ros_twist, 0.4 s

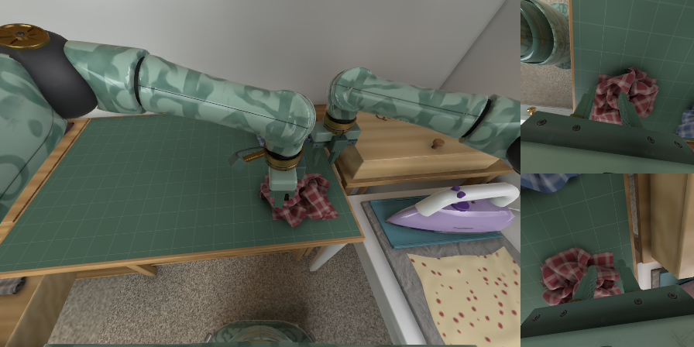R 552 -179 871, 0 1 -100, 11 -99 -1, 38. L 423 -40 896, 0 0 -100, 100 0 0, 41. Base. Head 0 52. Camera 178 0 1281, 62 0 -78, 0 -100 0

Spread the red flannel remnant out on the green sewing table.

right_twist: {linear: {x: 0.027, y: 0.096, z: 0.000}, angular: {x: 0.00, y: 0.00, z: 0.15}}
right_gripper: {position: 0.038}
left_twist: {linear: {x: 0.000, y: 0.000, z: 0.000}, angular: {x: 0.00, y: 0.00, z: 0.00}}
left_gripper: {position: 0.041}
cmd_vel: {linear: {x: 0.000, y: 0.000}, angular: {z: -0.171}}
head: {pan: 0.00, tilt: 0.00}
